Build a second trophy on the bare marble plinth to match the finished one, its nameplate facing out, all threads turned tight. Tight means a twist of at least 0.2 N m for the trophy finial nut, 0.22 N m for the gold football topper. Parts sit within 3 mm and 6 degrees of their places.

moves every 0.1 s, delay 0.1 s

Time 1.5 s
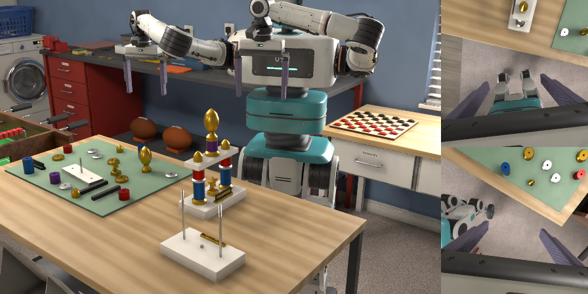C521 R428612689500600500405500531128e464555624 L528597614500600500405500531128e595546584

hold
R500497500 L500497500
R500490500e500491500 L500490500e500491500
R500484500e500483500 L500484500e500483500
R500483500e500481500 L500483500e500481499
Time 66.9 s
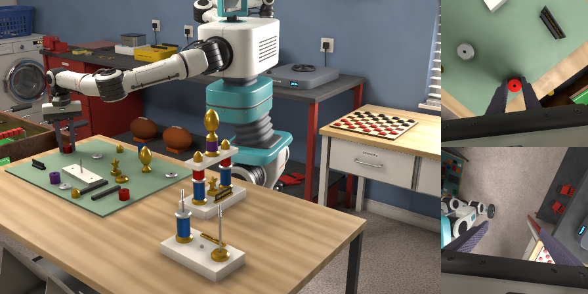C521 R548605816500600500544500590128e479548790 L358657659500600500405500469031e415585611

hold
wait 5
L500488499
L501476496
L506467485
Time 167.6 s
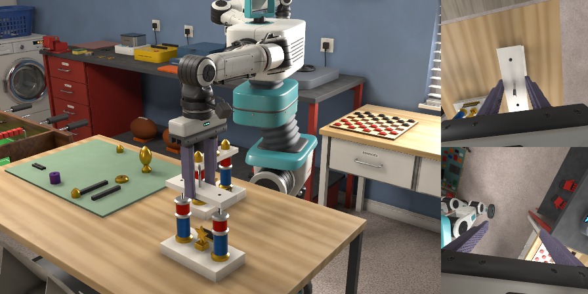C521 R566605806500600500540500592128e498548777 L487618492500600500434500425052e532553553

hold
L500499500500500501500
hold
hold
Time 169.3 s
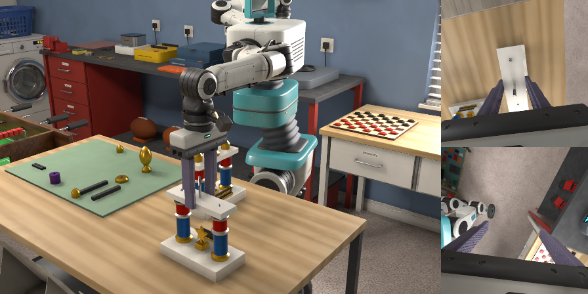C521 R566605806500600500540500592128e498548777 L487625492499600500434499425052e533557552

L500500501
hold
hold
hold
L499489501
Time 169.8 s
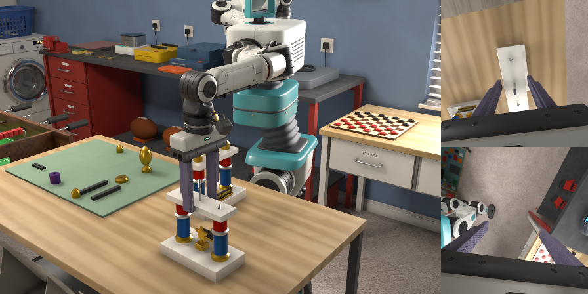C521 R566605806500600500540500592128e498548777 L487626492499600500434499425064e533558552

L497478504500498500476
L488474516500494500500
L478478528500490500500
L471491536500488500500
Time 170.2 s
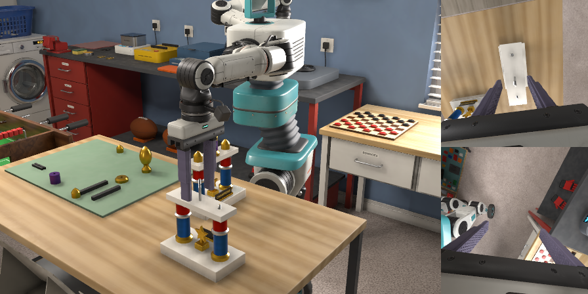C521 R566605806500600500540500592128e498549777 L484618495499600500437499423053e533554553

L468503540501486500500e503497502
L467508541501485500500e497499499
L467509542501486500500e495498499
L467509542501486500500e491498498
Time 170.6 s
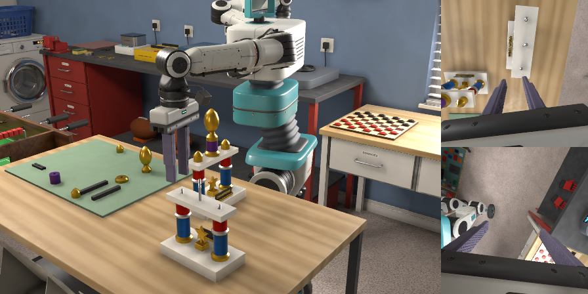C521 R566605806500600500540500592128e498548777 L471617512500600499454499411040e534550554

L467509542501485501500
L467509542500485501500
L468509542500485500500
L469509543501486500500
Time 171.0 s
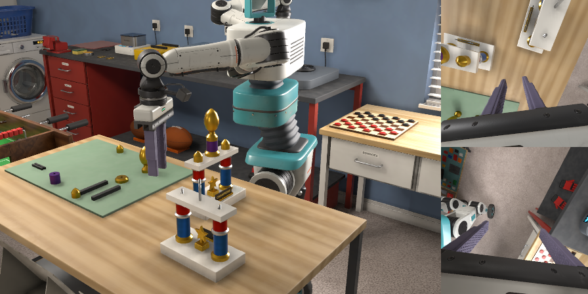C521 R566605806500600500540500592128e498548777 L457621531500600499474499403040e529549553

L470508543501486501500e478502496
L471508544501485501500e476505496
L473509545501485500500e473506496
L474509546500486500500e471507497
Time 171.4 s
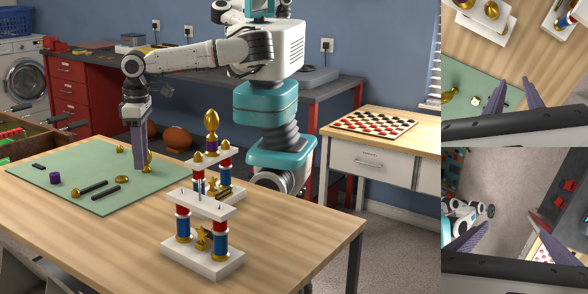C521 R566605806500600500540500592128e498548777 L443625550500600499496499400040e518549551

L475508547500486500500
L477508548501485500500
L478509547501485501500
L479509548500486501500
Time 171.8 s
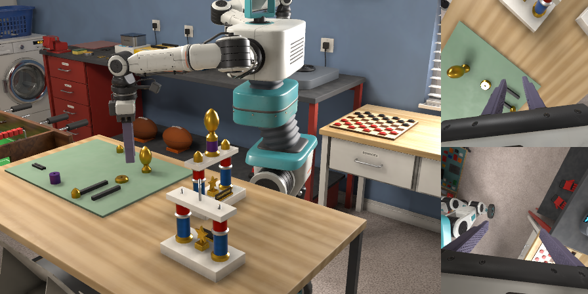C521 R566605806500600500540500592128e498549777 L433629571500600499518499402040e504553551

L480508549500486500500
L481508550500486500500
L482508550501486501500
L484508550501486501500
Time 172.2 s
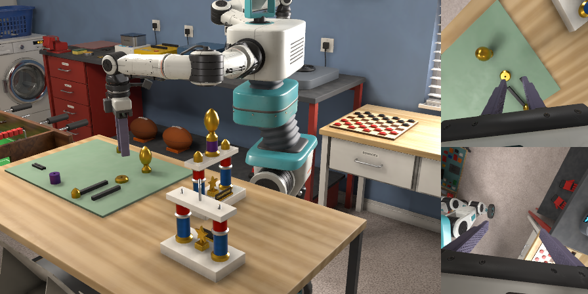C521 R566605806500600500540500592128e498548777 L424632592500600499538499408040e487562553

L486508551500486500500
L486508551500487500500
L485508551500487500500e461528529
L486508551500486500500e463522532
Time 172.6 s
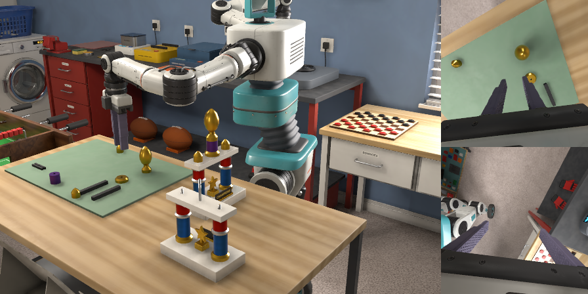C521 R566605806500600500540500592128e498548777 L417636615500600499557499418040e469577561

L486508551500486501500e466521535
L486508551500487501500
L487508551501487500500
L487508551501487500500
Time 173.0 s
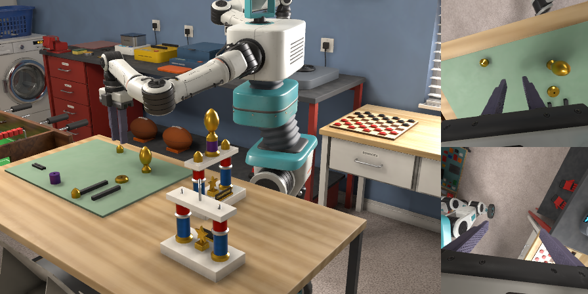C521 R566605806500600500540500592128e498549777 L411640637500600499572499431040e453586578

L487509548500488501500
L490513535500491501500
L495516520500495501500
L498511508501498501500
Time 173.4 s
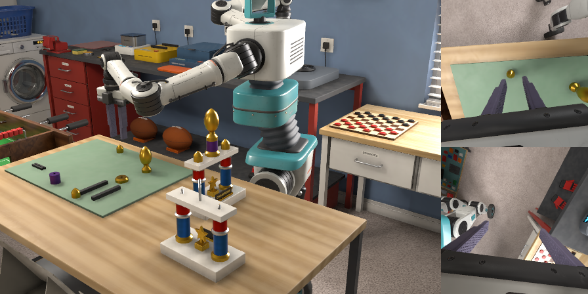C521 R566605806500600500540500592128e498549777 L406644657501600499583499445040e444592595

hold
hold
L500500500500500500500
hold
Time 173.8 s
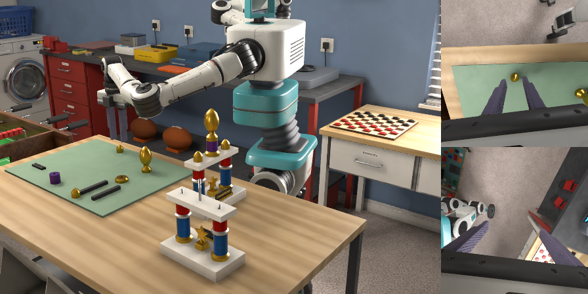C521 R566605806500600500540500592128e498549777 L406647659500600500584500446040e444593596

L500501500
L500507500
L500513499
L500518500
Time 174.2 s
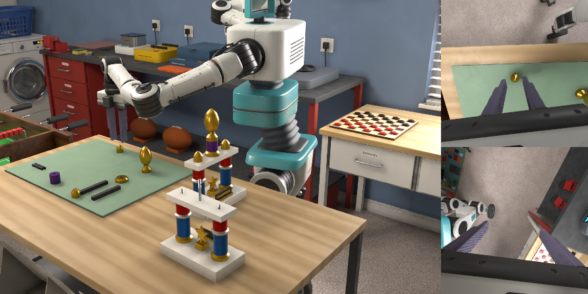C521 R566605806500600500540500592128e498548777 L406648659500600500585500447040e444594596

L500520500
L500517500
L500510500
L500505500
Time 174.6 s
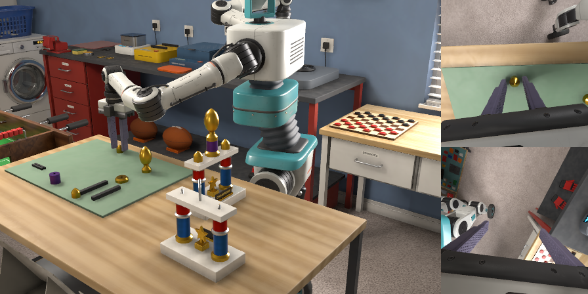C521 R566605806500600500540500592128e498548777 L406656659500600500585500447040e445596596

hold
L500500500
L500500500500500500460
hold
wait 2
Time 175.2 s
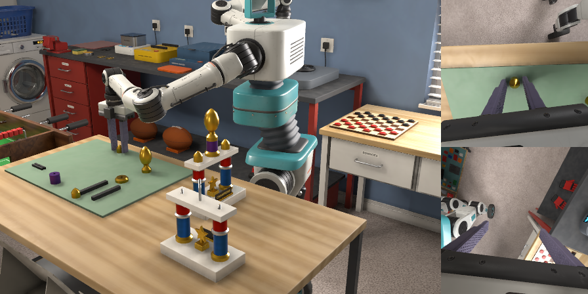C521 R566605806500600500540500592128e498549777 L406657659500600500584500446040e445597596

hold
hold
hold
hold
L501488499
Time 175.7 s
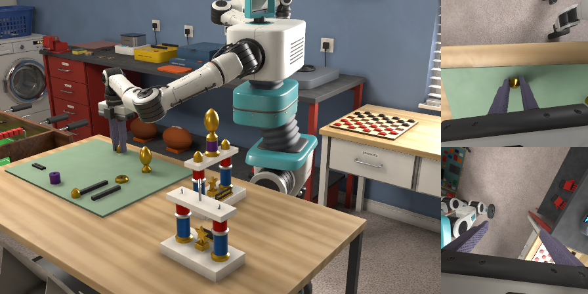C521 R566605806500600500540500592128e498549777 L406657659500600500584500446024e445597596

L501475498500499500500
L504463492500498500500
L508457483500496500500
L512461472500493499500e507475473
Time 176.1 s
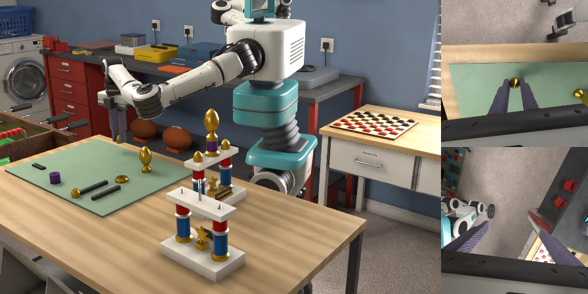C521 R566605806500600500540500592128e498549777 L407645656499600500586500448024e445593594

L517469463500490499500e514475465
L520480456500488499500e523481459
L522488452500488499500
L522492451500488499500
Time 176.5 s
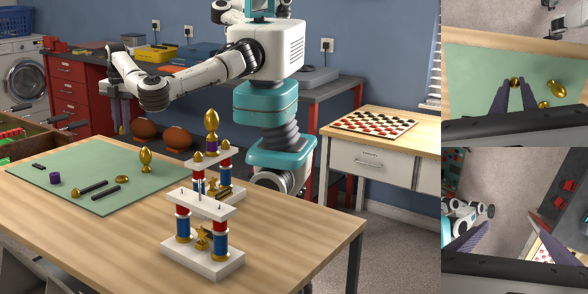C521 R566605806500600500540500592128e498548777 L414633640499600500593501462024e451584580

L523493451500487499500
L523493451499487499500
L522493451499487499500
L522493452500488499500
